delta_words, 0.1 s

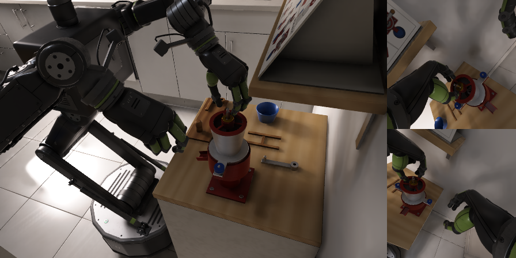R -94 363 364, 6 98 17, 93 1 -36, 36, tips 15 21 124, 24 72 125, 6 72 125, -10 40 66, -22 39 60. L 41 392 497, 5 100 0, -76 4 65, 32, tips 15 -23 125, 24 -70 126, 7 -70 125, -10 -41 65, -21 -39 60. Base. Camera 686, -7 68 73, 99 10 0

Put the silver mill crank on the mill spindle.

R right 0t500499500i500501500m500500500r500500500l500500500 L right 1 up 21 away 3 cw 2t500500500i500500500m500500500r500500501l500500500 B500500500
